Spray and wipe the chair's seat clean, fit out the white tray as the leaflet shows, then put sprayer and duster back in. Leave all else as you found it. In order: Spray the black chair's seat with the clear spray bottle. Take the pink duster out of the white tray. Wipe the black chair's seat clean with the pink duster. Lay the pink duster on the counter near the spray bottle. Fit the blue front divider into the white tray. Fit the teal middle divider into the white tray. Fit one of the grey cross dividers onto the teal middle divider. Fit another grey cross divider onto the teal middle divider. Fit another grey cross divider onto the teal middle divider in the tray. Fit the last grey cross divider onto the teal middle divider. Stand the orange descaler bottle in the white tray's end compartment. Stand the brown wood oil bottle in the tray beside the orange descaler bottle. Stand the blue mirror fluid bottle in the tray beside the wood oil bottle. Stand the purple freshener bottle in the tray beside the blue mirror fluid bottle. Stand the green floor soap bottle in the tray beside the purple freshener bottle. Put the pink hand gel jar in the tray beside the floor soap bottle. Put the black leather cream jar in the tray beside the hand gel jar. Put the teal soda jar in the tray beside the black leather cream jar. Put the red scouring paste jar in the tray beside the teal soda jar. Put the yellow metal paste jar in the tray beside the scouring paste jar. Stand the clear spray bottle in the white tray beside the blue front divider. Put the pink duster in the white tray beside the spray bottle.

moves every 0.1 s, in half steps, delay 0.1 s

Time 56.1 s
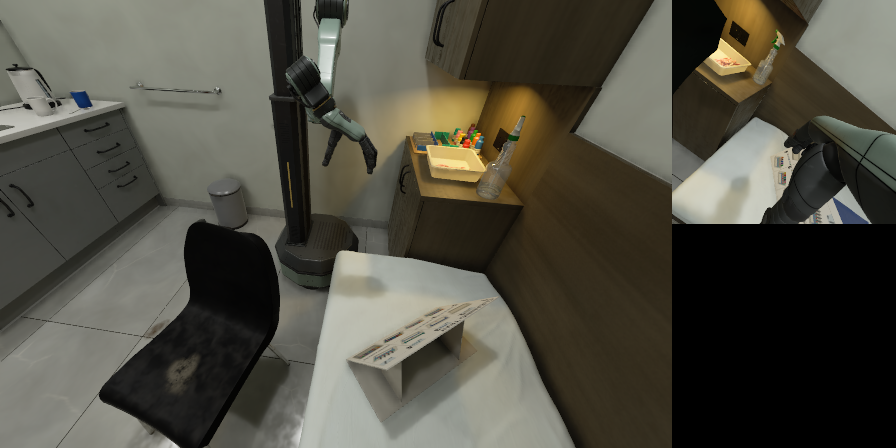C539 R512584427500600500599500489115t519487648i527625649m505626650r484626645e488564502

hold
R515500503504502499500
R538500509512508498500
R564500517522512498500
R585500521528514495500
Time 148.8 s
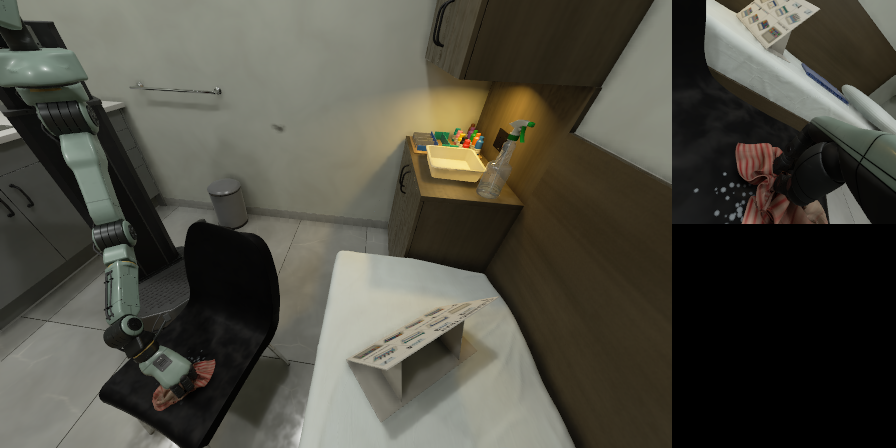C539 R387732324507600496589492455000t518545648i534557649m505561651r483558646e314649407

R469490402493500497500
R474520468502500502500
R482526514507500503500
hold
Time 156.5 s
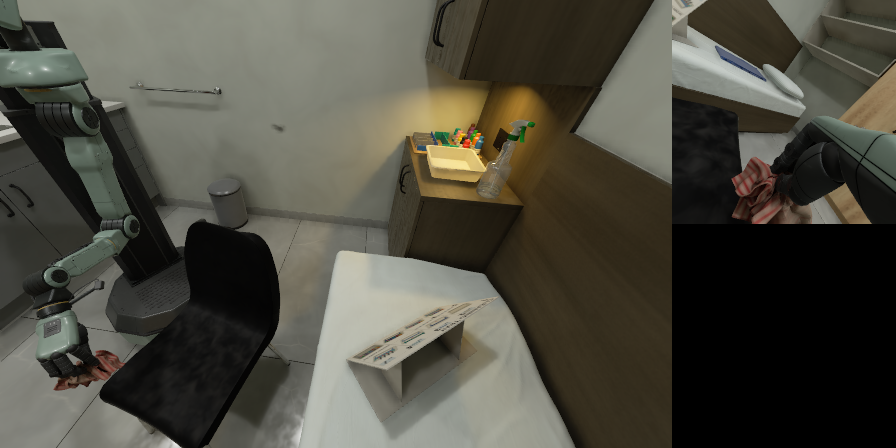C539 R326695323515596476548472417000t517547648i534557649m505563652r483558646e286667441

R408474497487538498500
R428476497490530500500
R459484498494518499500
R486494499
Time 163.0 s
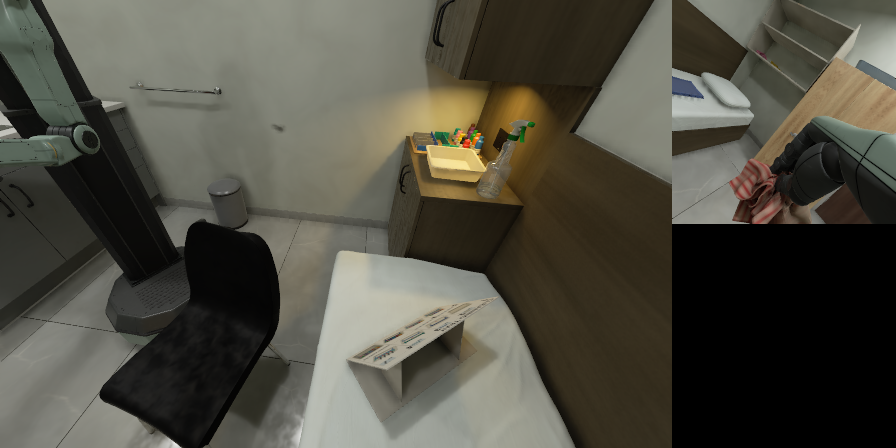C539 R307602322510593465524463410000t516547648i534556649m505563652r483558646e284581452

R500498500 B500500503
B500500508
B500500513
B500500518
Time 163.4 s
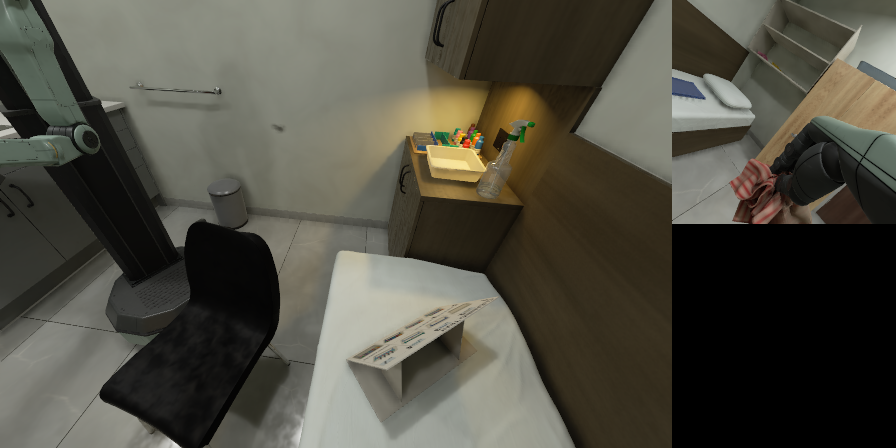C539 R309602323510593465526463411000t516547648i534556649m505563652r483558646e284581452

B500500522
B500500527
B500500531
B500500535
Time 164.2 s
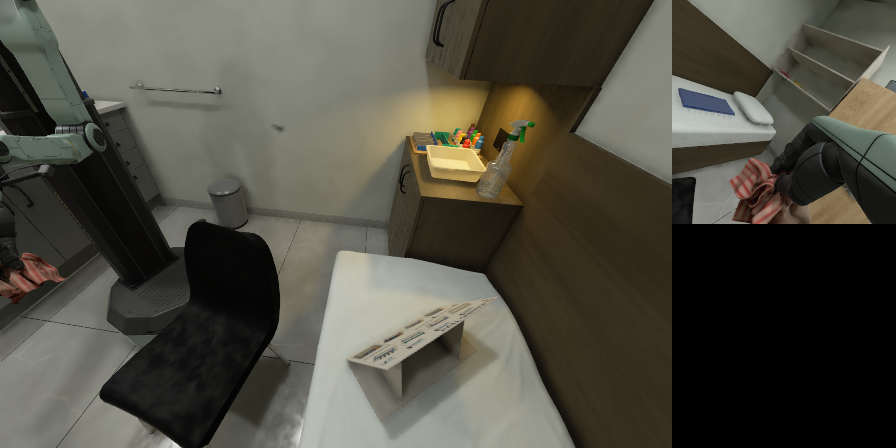C539 R338602334517593467543463417000t516547648i534556649m505563652r483558646e287581455

B500500553
B500500556
B500500559
B500500561
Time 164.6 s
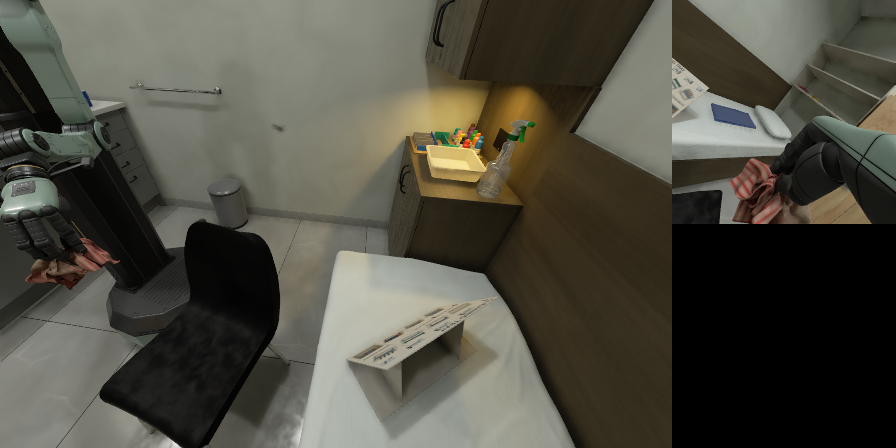C539 R360602347522593471556463426000t516547648i534556649m505563652r483558646e290581458

B500500563
R500500502 B500500566
B500500568
B500500568
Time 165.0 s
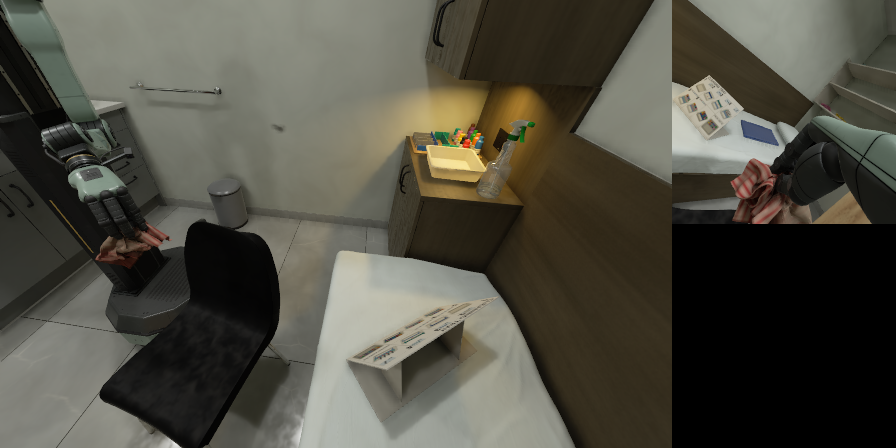C539 R382602368527593476569463438000t517547648i534556649m505563652r483558646e292581463

B500500569
B500500570
B500500570
B500500570
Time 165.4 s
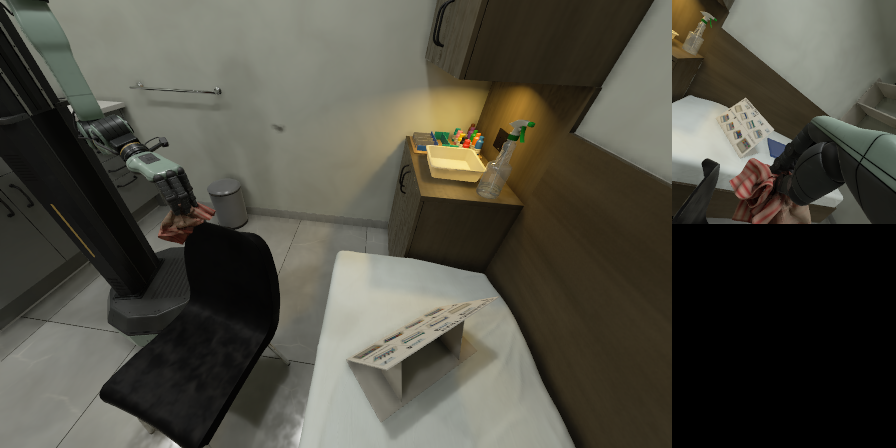C539 R402602395532593482581463454000t517547648i534556649m505563652r483558646e293581468

B500500570
B500500569
B500500567
B500500566
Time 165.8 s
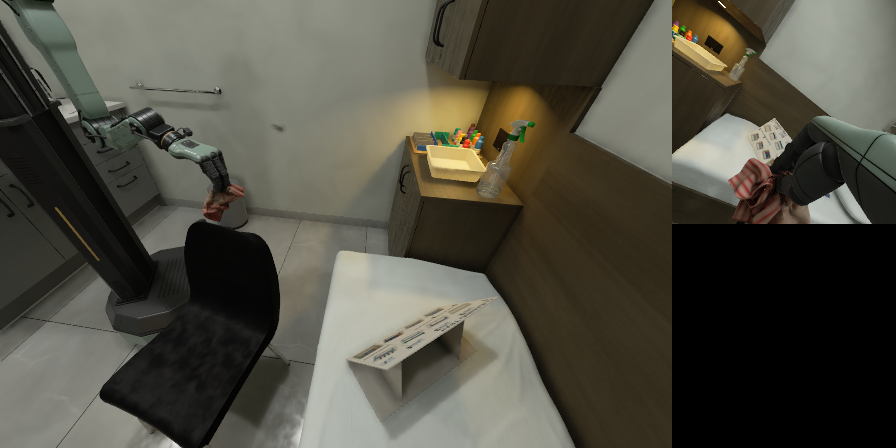C539 R415602425535593489589463473000t517547648i534556649m505563652r483558646e293581474

B500500565
B500500563
B500500561
B500500559
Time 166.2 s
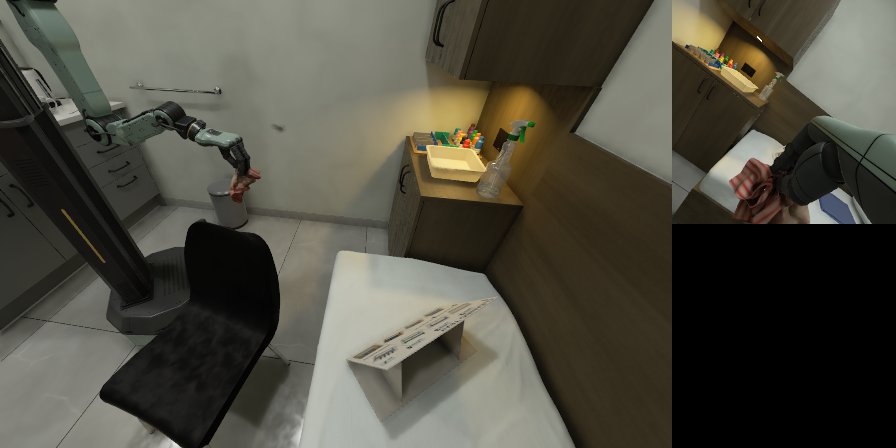C539 R421602455536593496593463491000t517547648i534556649m505563652r483558646e292581479

B500500555
B500500552
B500500549
B500500546
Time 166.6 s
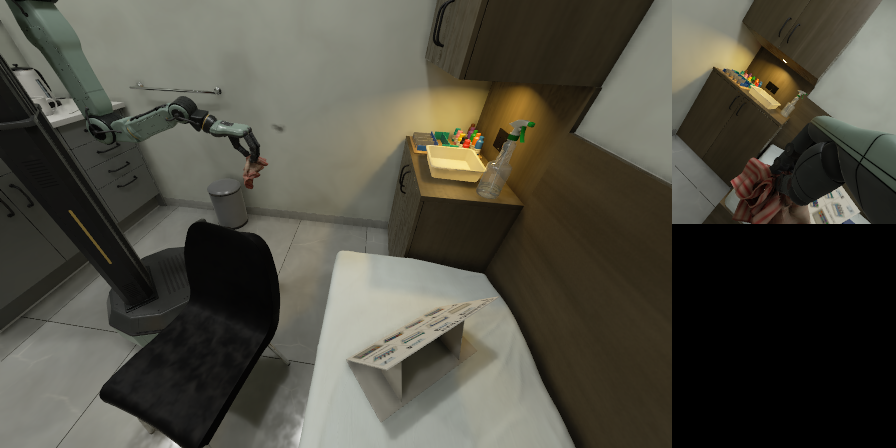C539 R421602481537593502593463506000t517547648i534557649m505563652r483558646e290581483

B500500542
R502500498 B500500537
B500500533
B500500530
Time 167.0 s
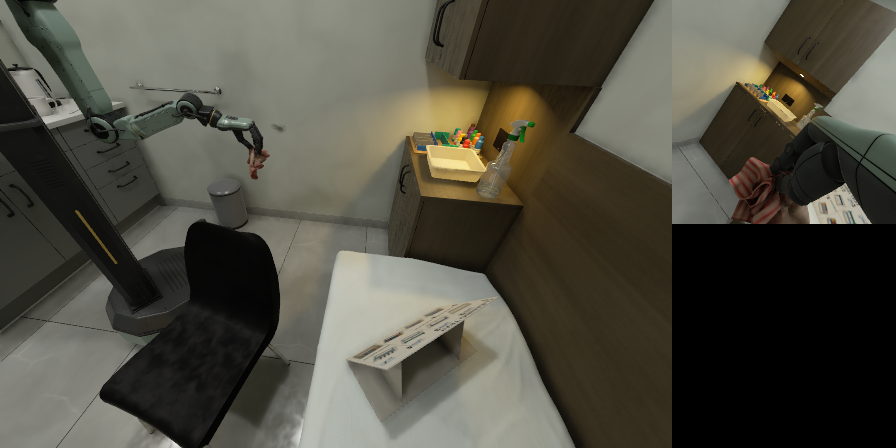C539 R419602500536593507591463518000t517547648i534557649m505563652r483558646e288581486

B500500526
B500500521
B500500516
R500498498 B500500511
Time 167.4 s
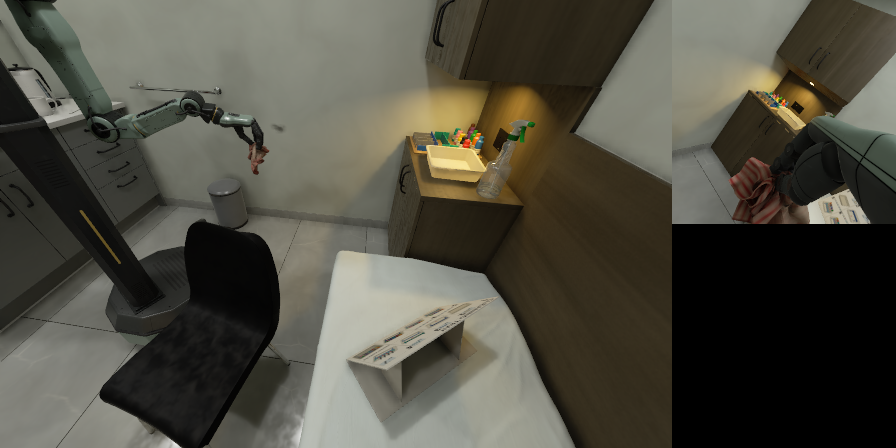C539 R416602511535593510590463525000t517547648i534557649m505563652r483558646e287581487

B500500506
hold
B502500499
B506500496
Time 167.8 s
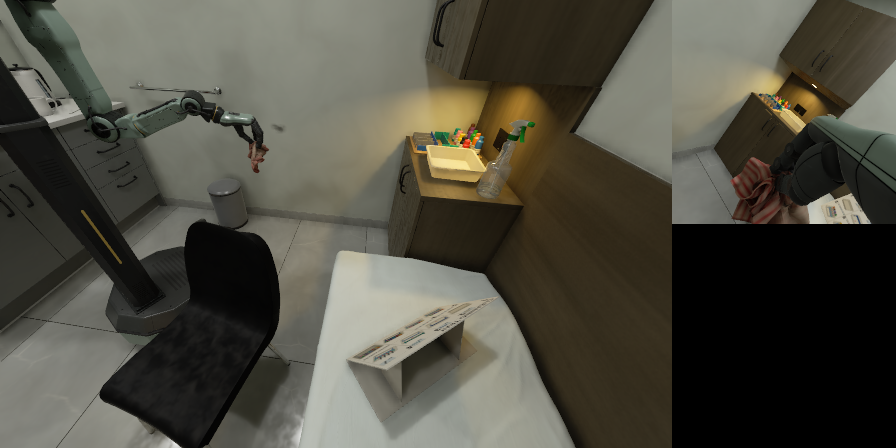C539 R416602514535593510589463526000t517547648i534557649m505563652r483558646e287581488

B510500494
B513500492
B517500490
B520500488
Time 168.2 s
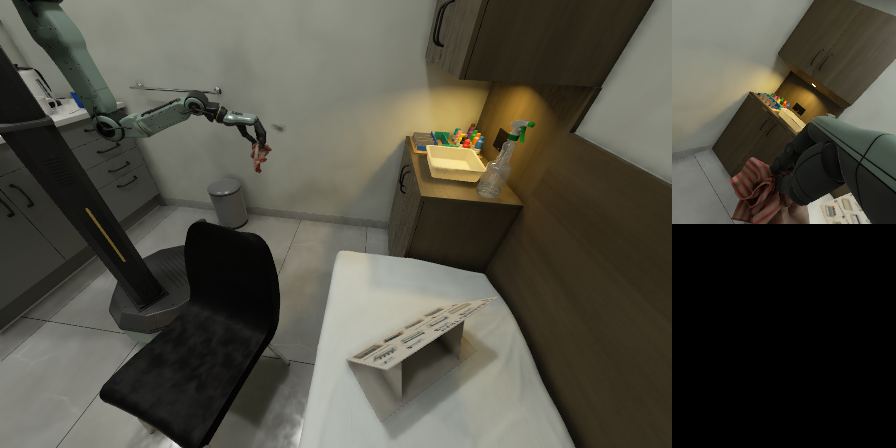C539 R419602515535593510590463524000t517547648i534557649m505563652r483558646e289581490

B523500486
B527500484
B531499483
B534499481
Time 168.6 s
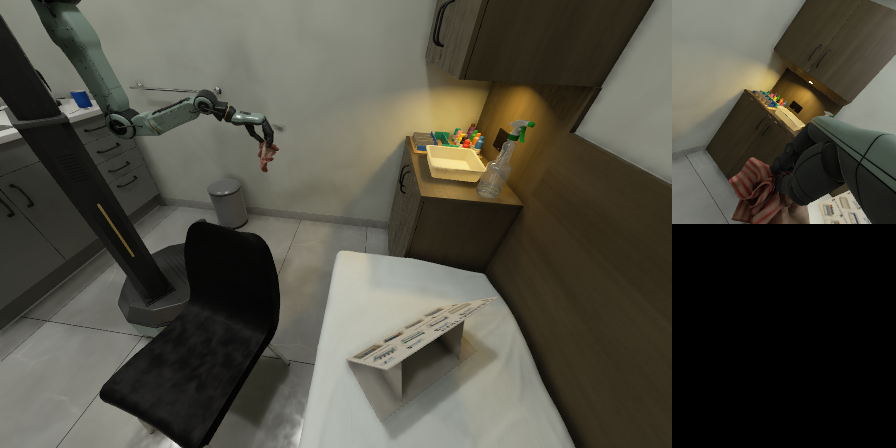C539 R428602516536593508591463521000t517547648i534557649m505563652r483558646e296581498

B536499480
B539499479
R500500498 B543499477
B545499475
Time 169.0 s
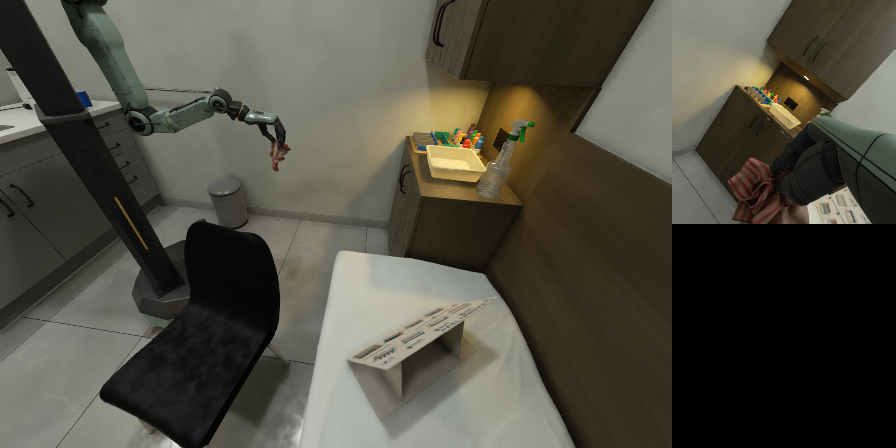C539 R441602519536593506592463514000t517547648i534557649m505563652r483558646e308581508

B548499473
B550499472
B553498470
B554498469
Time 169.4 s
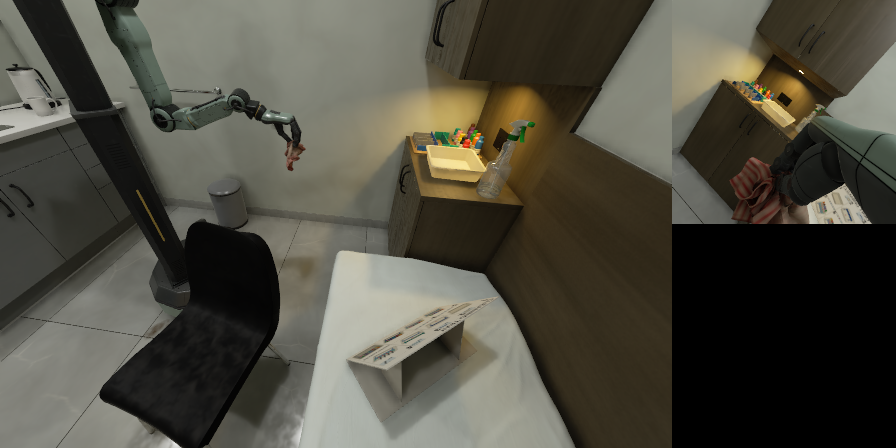C539 R458602521537593503593463507000t517547648i534556649m505563652r483558646e324581521

B557498469
B559498469
B561498467
B562498466
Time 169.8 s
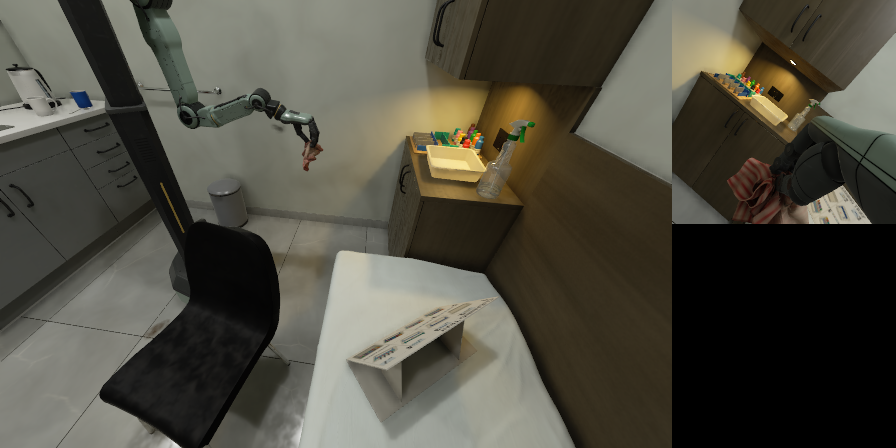C539 R478602521537593499593463497000t517547648i534556649m505563652r483558646e345581535

B563498465
B564498464
B565497463
B566497463
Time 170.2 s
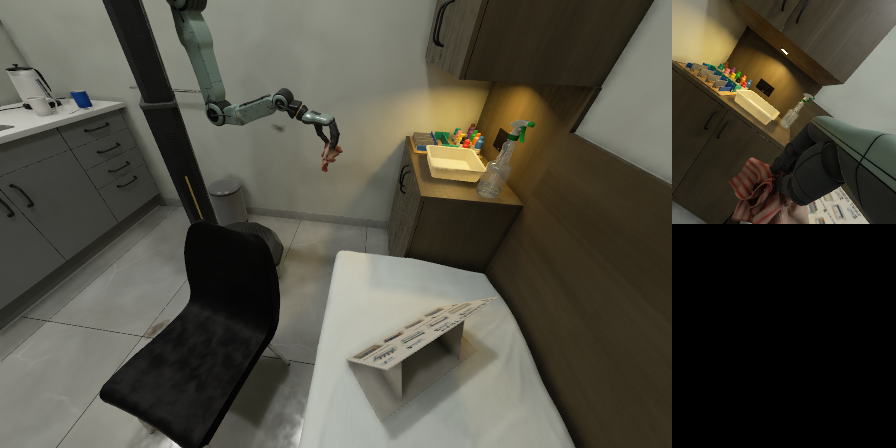C539 R500602519536593495592463487000t517547648i534556649m505563652r483558646e369581547

B567497464
B566498465
B567497464
B567497462
